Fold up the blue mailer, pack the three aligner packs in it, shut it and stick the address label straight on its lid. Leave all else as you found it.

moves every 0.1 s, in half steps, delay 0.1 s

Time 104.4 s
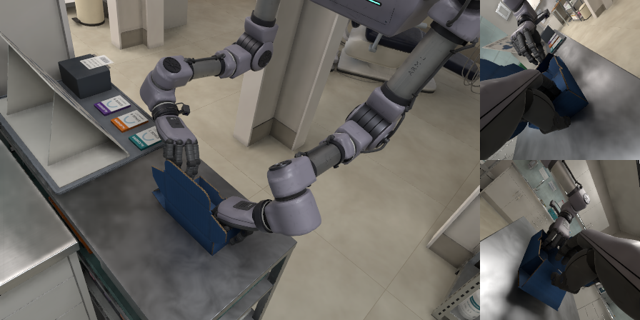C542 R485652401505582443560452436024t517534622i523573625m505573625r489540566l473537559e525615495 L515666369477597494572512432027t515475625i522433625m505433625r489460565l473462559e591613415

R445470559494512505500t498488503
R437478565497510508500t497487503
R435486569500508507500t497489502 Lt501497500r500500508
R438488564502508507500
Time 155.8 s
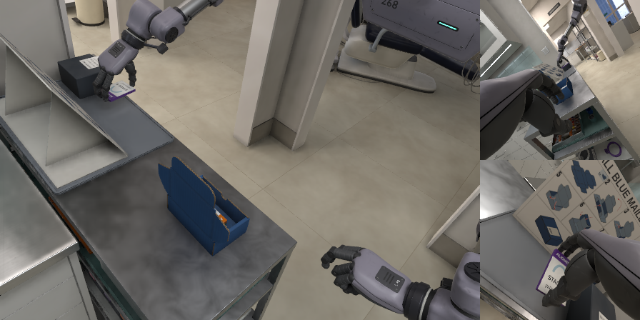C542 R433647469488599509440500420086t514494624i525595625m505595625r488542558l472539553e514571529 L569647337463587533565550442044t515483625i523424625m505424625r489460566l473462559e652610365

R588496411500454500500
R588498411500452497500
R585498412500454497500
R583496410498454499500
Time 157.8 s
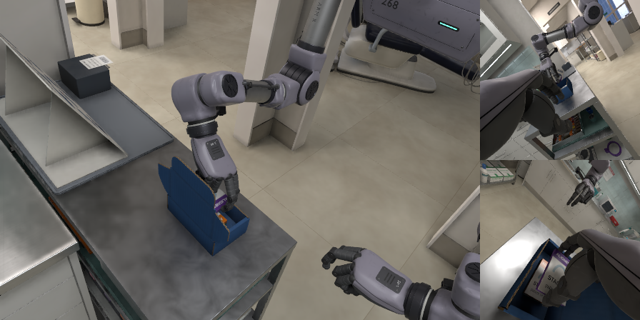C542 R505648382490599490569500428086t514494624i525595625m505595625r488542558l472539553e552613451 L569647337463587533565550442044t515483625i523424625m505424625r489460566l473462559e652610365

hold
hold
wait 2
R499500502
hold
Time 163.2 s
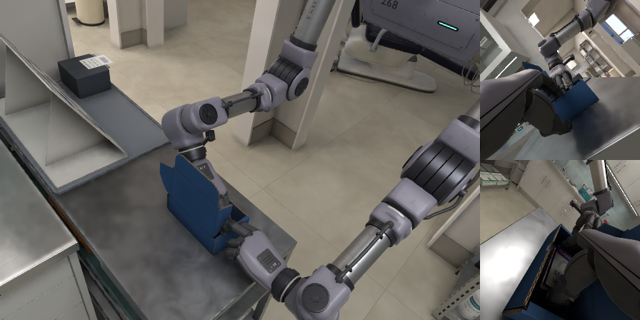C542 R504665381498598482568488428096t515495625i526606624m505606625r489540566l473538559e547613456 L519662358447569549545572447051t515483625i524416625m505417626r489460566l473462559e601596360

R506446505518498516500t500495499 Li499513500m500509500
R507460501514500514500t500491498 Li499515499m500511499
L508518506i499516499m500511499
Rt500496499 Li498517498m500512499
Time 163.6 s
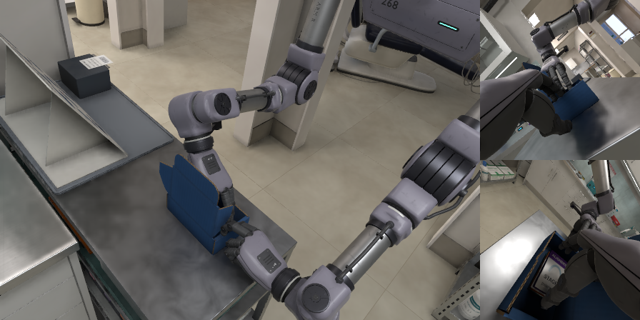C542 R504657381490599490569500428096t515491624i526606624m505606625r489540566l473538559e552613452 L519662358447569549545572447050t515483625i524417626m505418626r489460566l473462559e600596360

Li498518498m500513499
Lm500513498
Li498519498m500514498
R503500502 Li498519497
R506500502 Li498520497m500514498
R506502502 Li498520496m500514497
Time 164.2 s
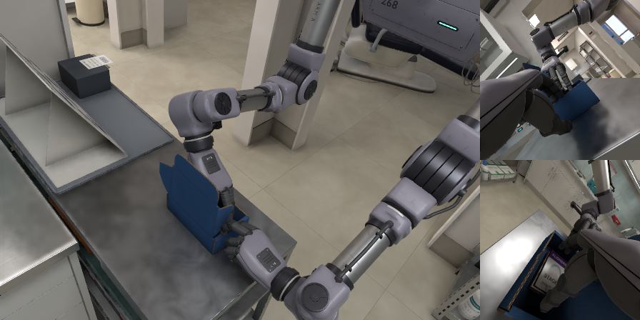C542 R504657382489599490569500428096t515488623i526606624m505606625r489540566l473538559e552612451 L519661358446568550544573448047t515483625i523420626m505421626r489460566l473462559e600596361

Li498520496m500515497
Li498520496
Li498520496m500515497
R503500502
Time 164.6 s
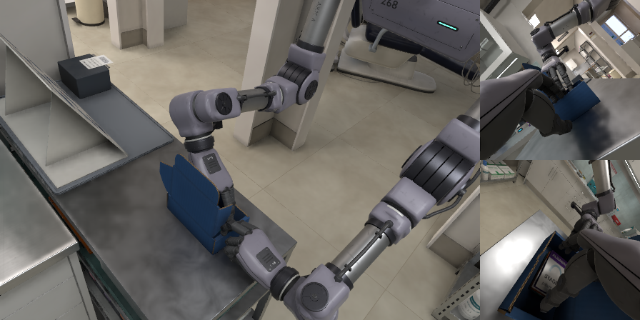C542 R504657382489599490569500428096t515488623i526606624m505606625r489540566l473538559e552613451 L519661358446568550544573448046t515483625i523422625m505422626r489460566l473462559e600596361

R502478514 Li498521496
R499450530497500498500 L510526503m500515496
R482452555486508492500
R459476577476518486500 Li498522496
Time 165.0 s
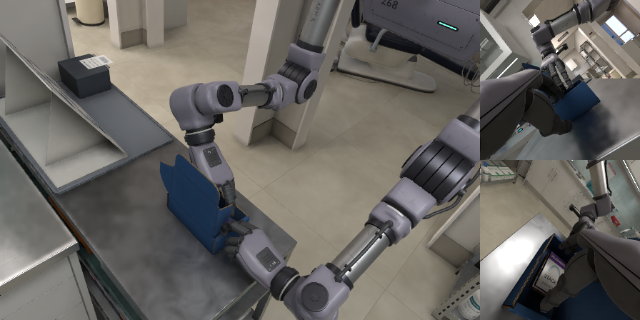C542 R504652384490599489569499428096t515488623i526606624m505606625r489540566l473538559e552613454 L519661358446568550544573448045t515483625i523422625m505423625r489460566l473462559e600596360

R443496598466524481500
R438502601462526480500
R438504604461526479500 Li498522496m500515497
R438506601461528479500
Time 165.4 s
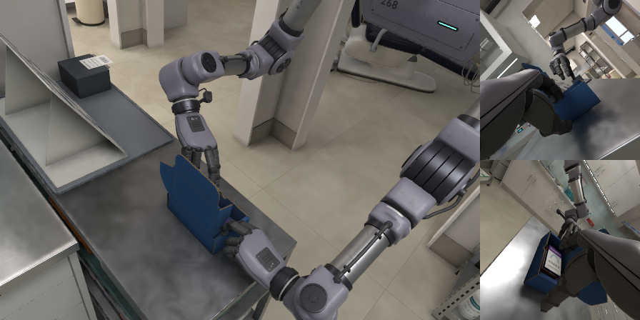C542 R494649401497595470557476421096t515488623i526606624m505606625r489540566l473538559e537609489 L519661358446568550544573448045t515483625i523422625m505423625r489460566l473462559e600596360

R428506578466526481500 L513528503i498523496
R417506547476520486500
R409502502485512493500 Lm500516497
R406502471
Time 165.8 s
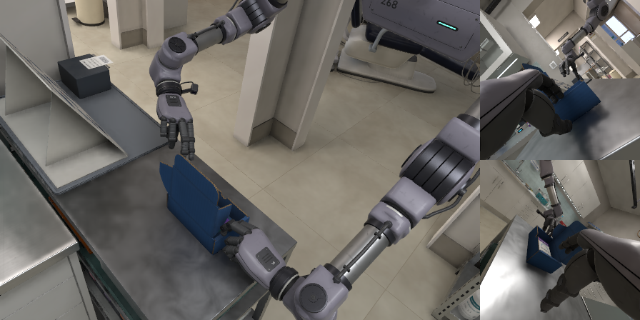C542 R479649416502586449539452421096t515488623i526606624m505606625r489540566l473538559e523595511 L518661359446568550544573448045t515483625i523422625m505423625r489460566l473462559e600595360

R421502448 Li498524495
R443502437500500500500
R481504447 Li498524495m500516496
R514502466
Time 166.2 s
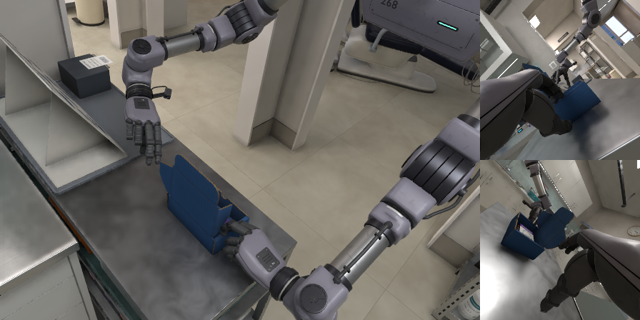C542 R463649407502584446537449422096t515488623i526606624m505606625r489540566l473538559e515598493 L519661358446568550543573448045t515483625i523422626m505423625r489460566l473462559e600595360

R536504493 Li498525495
R543504516
R546504526 L512528504i498525494m500516496
R549504521 Lm500516496
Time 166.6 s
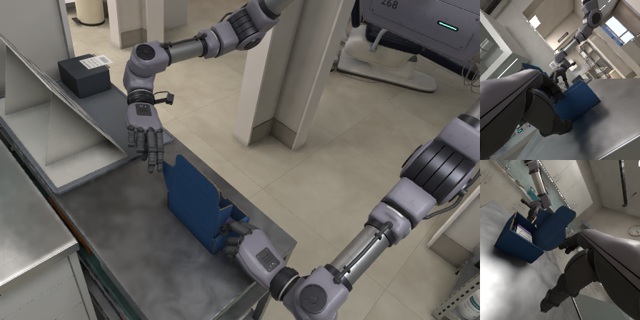C542 R467649404501584446537449422096t515488623i526605624m505606625r489540566l473538559e518600493 L519661358446568550543573448044t515483625i523423626m505423625r489460566l473462559e600595360

R552504508496498502500 Li498525494
R555506498493498505500
R553508488491500508500
R552510483490500510500i500502499
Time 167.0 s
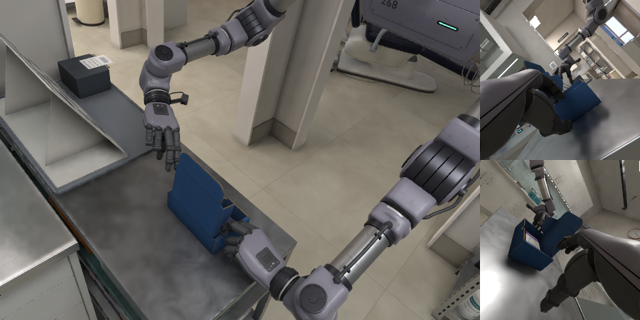C542 R476650406500583444538449423096t515488623i526605625m505606625r489540566l473538559e523600501 L518661358446568550543573448043t515483625i523424625m505424625r489460566l473462559e600595360

R546512478489498511500
R540510473489498511500 Lm500515497
R528508474491500508500i500501500
R518504481495500506500
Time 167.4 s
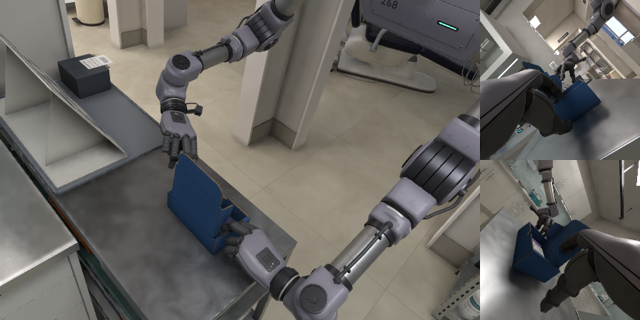C542 R485652401494579438542446427096t515488623i526605624m505606625r489540566l473538559e531604501 L519661358446568550543573448043t515483625i523424625m505424625r489460566l473462559e600595360

R511502506
R514502534501500498500m500503500
R512494550506500489500
R504482547506500479500m500503499 Li498524495m500514497
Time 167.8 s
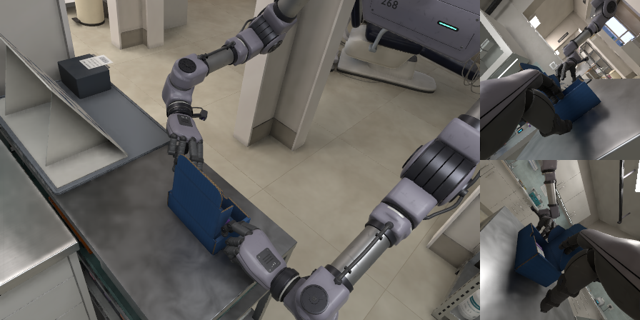C542 R487652401492577437543445428096t515488623i526605624m505605626r489540566l473538559e533604503 L519661358446568550543573448043t515483625i523424625m505424625r489460566l473462559e600595360

R490464528506500467500
R481450511507500452500m500500499
R476440499508502445500m500499500
R474440495508502445500
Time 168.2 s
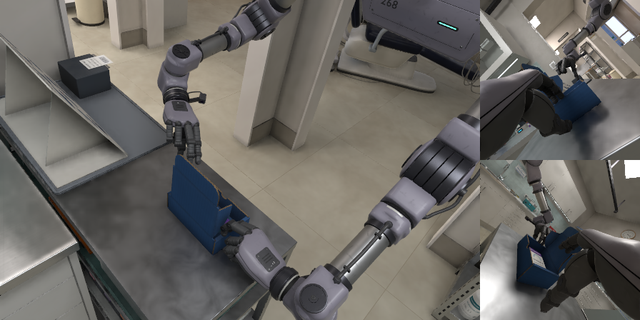C542 R487645408510580440530440425096t515488623i526605624m505608625r489540566l473538559e526598509 L518661359446568550544573448044t515483625i523423625m505424625r489460566l473462559e599595360

R469448488506500454500
R460460473504500465500
R451480456502500478500
R443494443 Lm500514497
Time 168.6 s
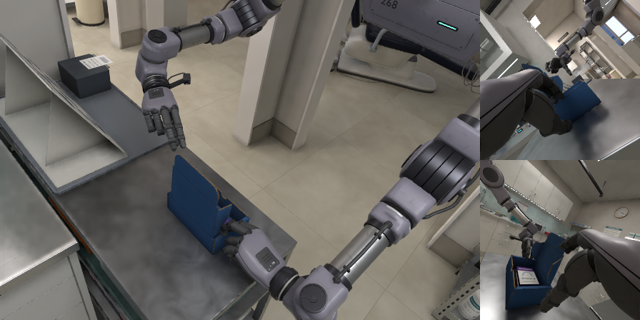C542 R480634405535575443509437423096t515488623i526605624m505607625r489540566l473538559e517596502 L518661359446568550543573448044t515483625i523423625m505424625r489460566l473462559e600595360

R456500452501500498500
R482502478 Li498525494
hold
hold
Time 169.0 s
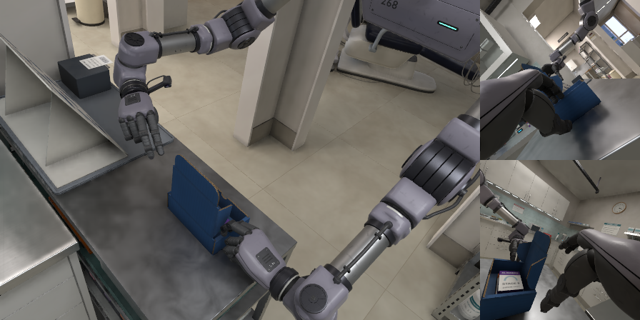C542 R471633396538574444507437422096t515488623i526605624m505607625r489540566l473538559e513598488 L518661358446568550543573448044t515483625i523423625m505424625r489460566l473462559e600595360

R530502478499502502500
R556502455496502502500
R569502445
R561502452496498502500 Lm500513497
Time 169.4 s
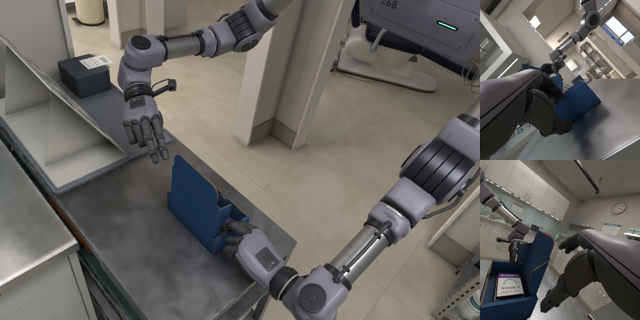C542 R476633392537573443507437423096t515488623i526605624m505607625r489540566l473538559e516600487 L518661358446568550543573448044t515483625i523424625m505424625r489460566l473462559e599595360

R547502463499496502500
R538502471500490500500
R529502482501484498500
R525504491501476498500t501500500
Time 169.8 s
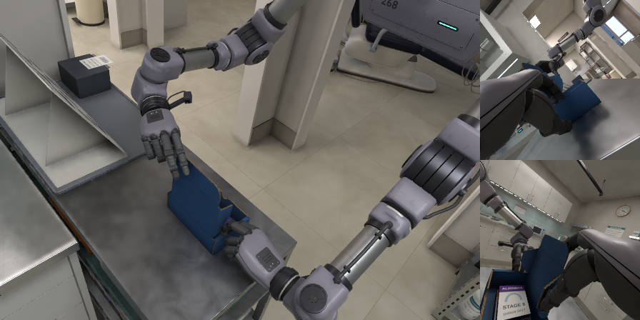C542 R486633383538573443510436424096t515488623i526605624m505607625r489540566l473538559e523605482 L519661358446568550544573448044t515483625i523424625m505424625r489460566l473462559e599595360

R522508502502468497500
R521510506502464497500
R525514510506464505500
R533522513509468515500
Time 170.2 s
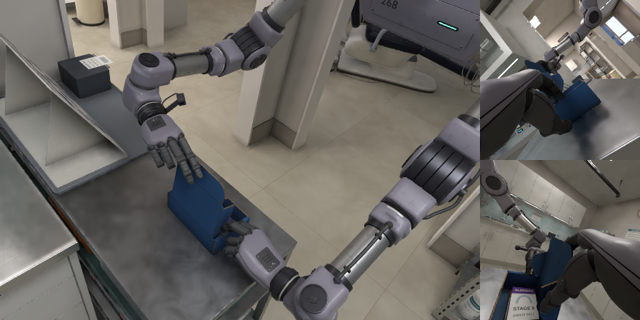C542 R491634383550573453524436427096t515487623i526606624m505607625r489540566l473538559e520604473 L518661358446568550543573448043t515483625i523424625m505424625r489460566l473462559e600595360

R537530514511472521500
R534532514513478523500
R523522510509486515500t501502500
Rt501502501
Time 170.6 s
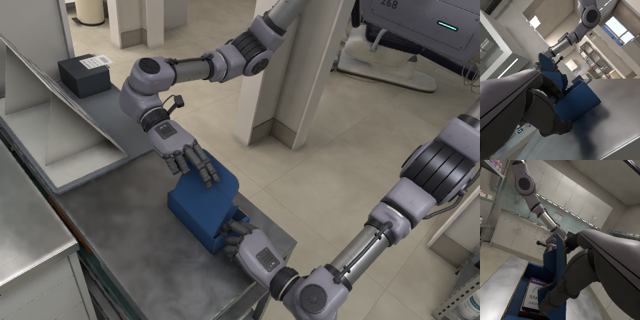C542 R497639385548582468546446429096t515487623i526607624m505607625r489540566l473538559e522605467 L518661358446568550543573448044t515483625i523424625m505424625r489460566l473462559e600595360

R505504504i500497501 Lm500512497
R506504502t500502501i500496501
Ri500495501
Ri499495501
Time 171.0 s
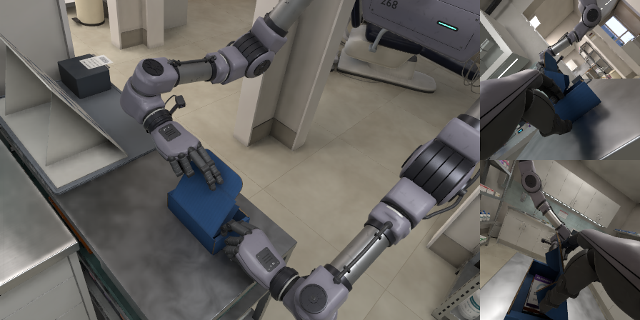C542 R497640386547584471549448430096t515487623i526607624m505607625r489540566l473538559e522605466 L518661358446568550543573448044t515483625i523424625m505424625r489460566l473462559e600595360

R509508502502498504500i499493502
R516518505506496512500i499492502
R522530507511494519500i499491503
R524536509515494522500i499491503
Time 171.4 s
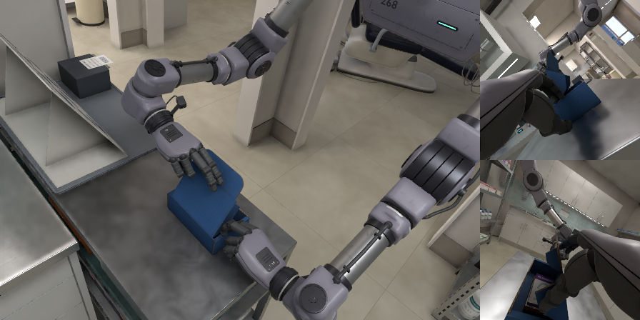C542 R498642386544585473551451430096t515488623i526604624m505607625r489540566l473538559e524606466 L518661358446568550543573448044t515483625i523424625m505424625r489460566l473462559e600595360

R522534507517496524500i499490502
R518528509519500525500i499490502
R515522510521504525500
R511520509521506525500 Li498525494
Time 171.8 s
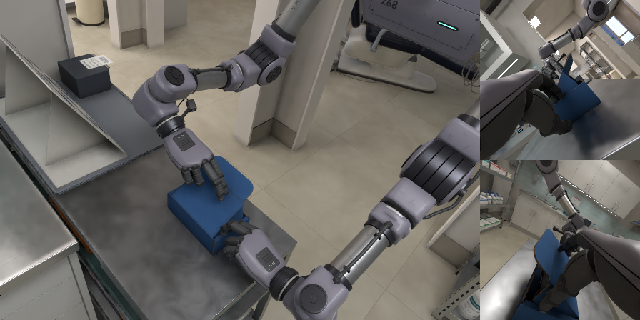C542 R501648388531594483559467426096t515488623i525597626m505607625r489540566l473538559e531609464 L518661358446568550543573448044t515483625i523424625m505424625r489460566l473462559e599595360

R511516509518504519500t500499500
R505510507510502513500i500497501
hold
Lm500512498
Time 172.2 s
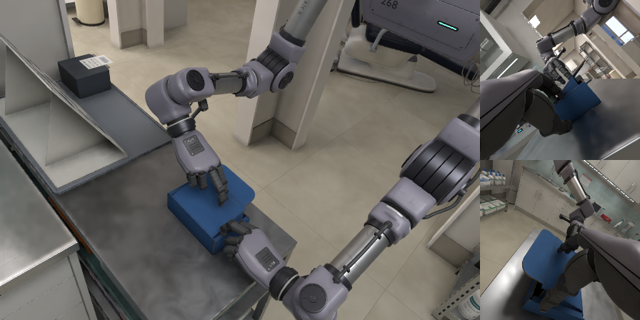C542 R502651390518598494560484422096t515488623i525595627m505607625r489540566l473538559e538611462 L518661358446568550544573448044t515483625i523424625m505424625r489460566l473462559e599595360

R504502501i500497500
Ri500498500 Lm500511498
Ri500499500
Ri500499500
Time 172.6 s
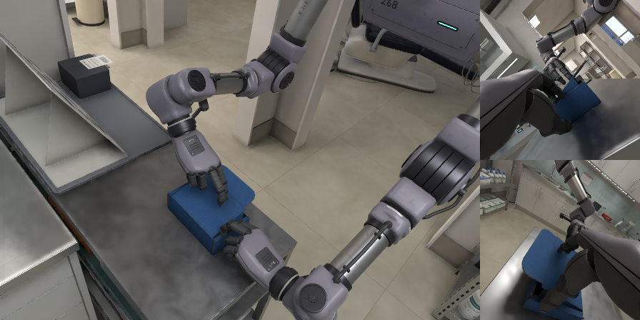C542 R502651390517598494560485422096t515488623i525596627m505607625r489540566l473538559e538611462 L518661358446568550544573448044t515483625i523423625m505424625r489460566l473462559e599595360

Ri500499500
Ri500499500
hold
Ri500499500
hold
Rt500506501i500497501m500498500
R505502504509504505500t500509501i500498500m500494500
R506500505519508508500t500508501i500499499
R508500503524512511500m500494500 Li498526494
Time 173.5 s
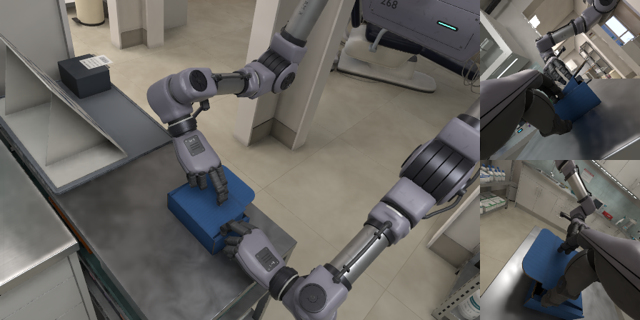C542 R502651390515599497559489420090t516495624i525597626m505603625r489540566l473538559e539612461 L518661358446568550544573448044t515483625i523424625m505424625r489460566l473462559e599595360

R508500503524512511500i500501500m500498501 Li498526493
R510502503519520508500t500509501i500496501m500495501r500500499l500500499
R514502501516528505500t500515501i499492501m500493500r500500497l500500497
R517504501513534503500t500516501i499492501m500491500
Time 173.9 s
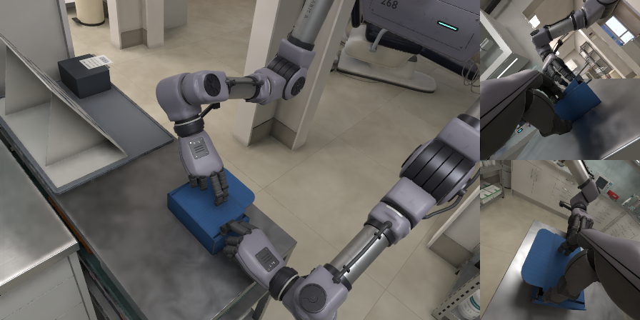C542 R503650391510599510549504413081t516502625i525595626m505599625r489540565l473538559e545612455 L518661359446568550544573448044t515483625i523424625m505424625r489460566l473462559e599595360

R517504498512536501500t499493499i500502499m500498500r500500501l500500501
R516506500510538500500i501505499
R518506499509538502500i501506499
R520506498507536501500i500502500r500500501l500500501 Lm500510498
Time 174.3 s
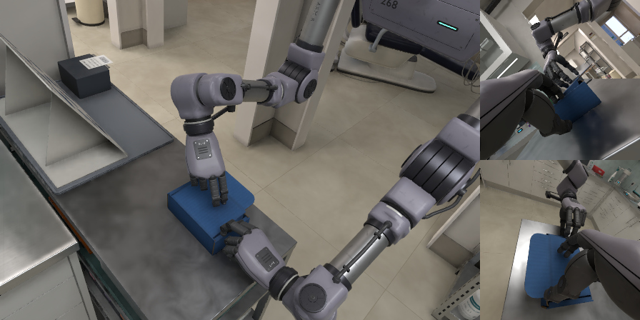C542 R506650391512598515526511404079t515500625i525595625m505594625r489540565l473538559e553613454 L518661359446568550544573448043t515483625i523424625m505424625r489460566l473462559e599595360

R521506493507532498500m500503501
R521506489504526495500i500499500 Li498525494
R523506487499522492500m500504501
R525506484496518489500m500504500
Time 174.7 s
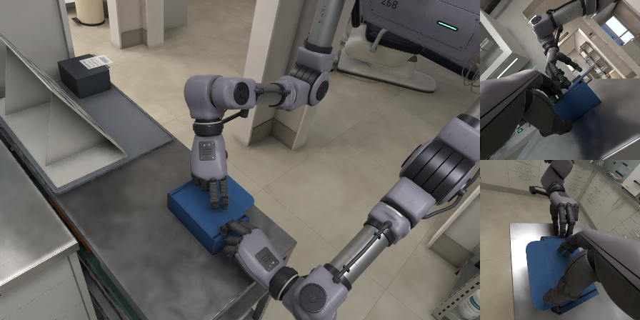C542 R509651389517597515505514401082t514498624i525596625m505594625r489540566l473538559e560613453 L518661358446568550544573448043t515483625i523424625m505424625r489460566l473462559e599595360

R526508483494514488500m500504500
R528508481493512487500
R526508483493514487500m500503500
R522508485490516490500
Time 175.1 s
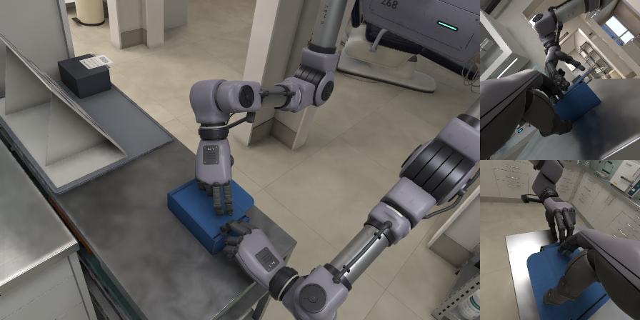C542 R514651385526596508495509401083t514498624i525596625m505596625r489540566l473538559e564613453 L518661358446568550544573448043t515483625i523424625m505424625r489460566l473462559e599595360

R517508488488518493500 Lm500509499
R509510495482524496500
R502512501479526501500
R501516508475520503500
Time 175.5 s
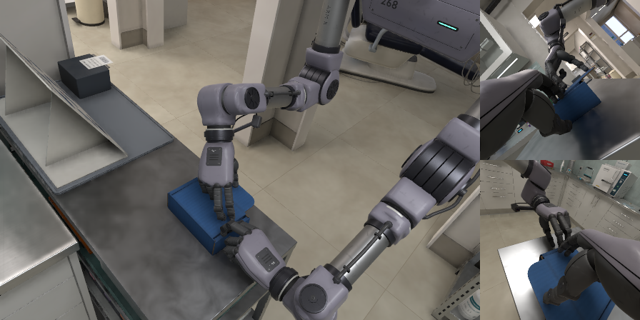C542 R516652382530595494480500402084t514498624i525596625m505598625r489540566l473538559e568614456 L518661358446568550544573448044t515483625i523424625m505424625r489460566l473462559e599595360

R504518508468512505500t501500500m500499500
R507520511464506507500m500498500
R507522511463502509500 Li498525495
R507524511463500509500t500502501m500498500
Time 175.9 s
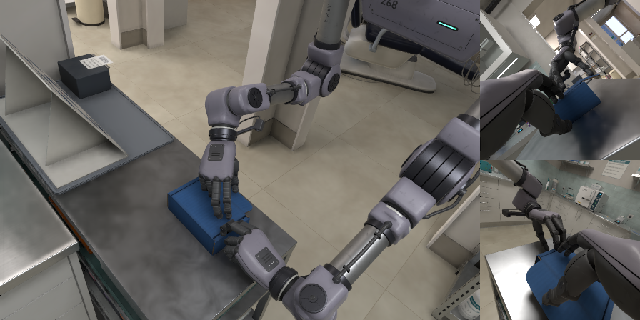C542 R515655383524593472474478406085t516496624i525596625m505597625r489540566l473538559e572615468 L518661358446568550544573448044t515483625i523424625m505424625r489460566l473462559e599595360

R507524511461500510500
R507520511464500510500t499503501 Li498526494
R504518511467500510500t498503500
R503512505478502505500 Lm500510498
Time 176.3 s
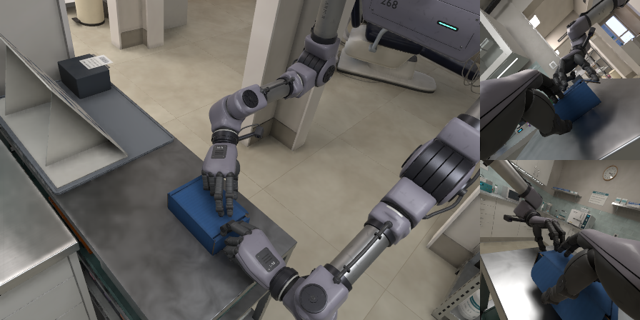C542 R515657384518585450476454414084t517497625i525596625m505596625r489540566l473538559e571614481 L518661358446568550544573448044t515483625i523423626m505423626r489460566l473462559e599595360

R503506500492502501500 Li498527494
R500498490501500498500t495500500
R496490486507498498500t494500500
R494484482514498496500t494501500
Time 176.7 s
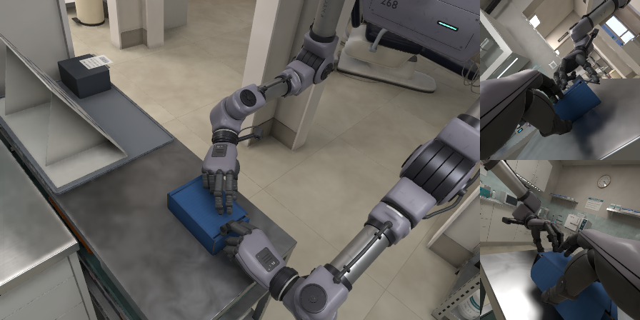C542 R515657384517583447476452416084t518497624i525596625m505596625r489540566l473538559e570614484 L518661358446568550544573448044t515483625i523423626m505423625r489460566l473462559e599595360

R491476480519500495500t494503500
R486472479525500494500t495505501 Li498527493
R485474480525500494500t496507501
R491482485518500496500t498509501
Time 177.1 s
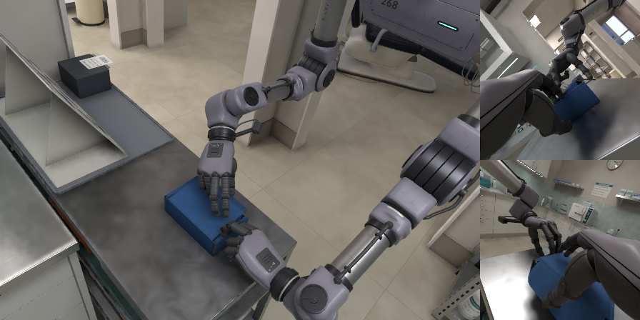C542 R513653381521590461474466409089t513492623i525596625m505596625r489540566l473538559e570615475 L518661358446568550544573448043t515483625i523424625m505424625r489460566l473462559e599595359

Rt499510502
Rt500506501
Rt501504501
Lm500508499
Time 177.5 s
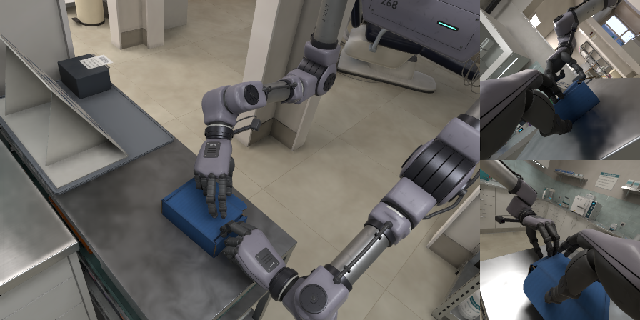C542 R512651380522591466473472408081t512500625i525596625m505596625r489540566l473538559e569615469 L518661358446568550544573448043t515483625i523424625m505425625r489460566l473462559e599595360

Rt501501500
Rt501500500
Rt501499499
Rt501499499 Lm500507500
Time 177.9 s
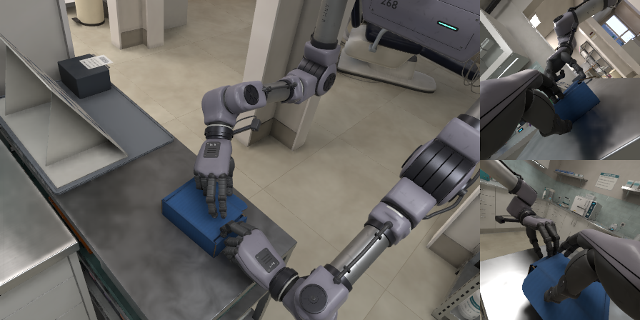C542 R512651380522591466474472408080t514501625i525596625m505596625r489540566l473538559e569615469 L518661358446568550544573448043t515483625i523424625m505425625r489460566l473462559e599595360

hold
R503502502t501499500
hold
R503504502500498500500t500499500 Lm500507500
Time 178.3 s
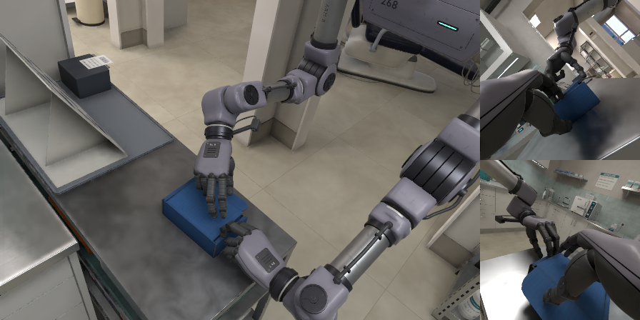C542 R512651380522591466474472408082t515499624i525596625m505596625r489540566l473538559e569615469 L518661358446568550544573448043t515483625i523424625m505425625r489460566l473462559e600595360

R505510507506492499500 Lm500506500
R508516509511488496500 Li498526494
R509518512508488496500
R510520513500490500500
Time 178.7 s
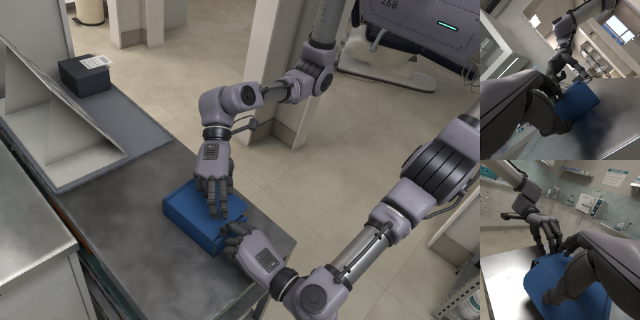C542 R512653381525592471479476405083t516498624i525596625m505596625r489540566l473538559e567615469 L518661358446568550544573448043t515483625i523424625m505424625r489460566l473462559e600595360

R509520515488494503500t499500501
R507518513478496503500 Lm500506499
R506518512471498505500
R504518511468500505500
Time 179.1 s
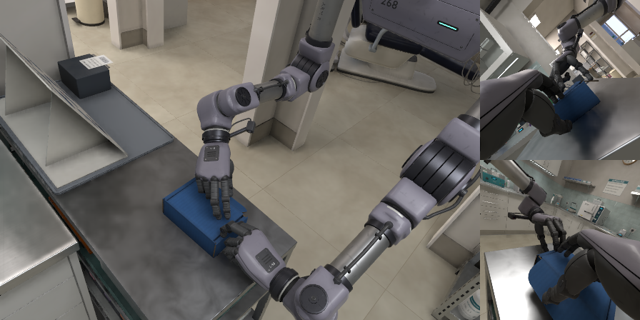C542 R513656382525590463483467407084t516497625i525596625m505596625r489540566l473538559e565615474 L518661358446568550544573448044t515483625i523423625m505424625r489460566l473462559e600595360

R504518511468502505500
R504520511468500505500 Lm500505500
R505518509478500503500t497501499
Rt495501499 Li498526493
